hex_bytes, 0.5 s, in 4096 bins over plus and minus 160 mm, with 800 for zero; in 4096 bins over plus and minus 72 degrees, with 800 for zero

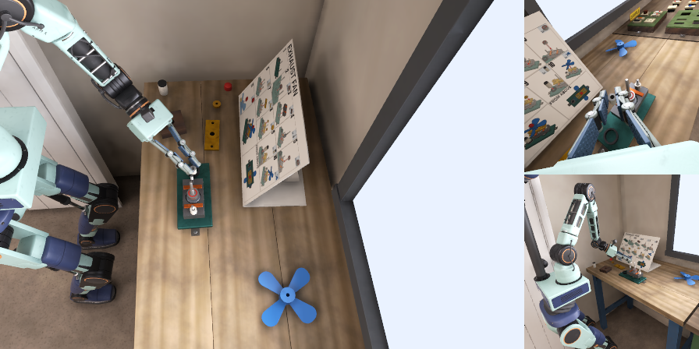R -121 909 512, 67 54 -51, -61 0 -79, 16. Base. Camera 1058, 7 88 47, 100 -8 0

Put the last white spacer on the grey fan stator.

81986B82B7E77FE813F40800800800
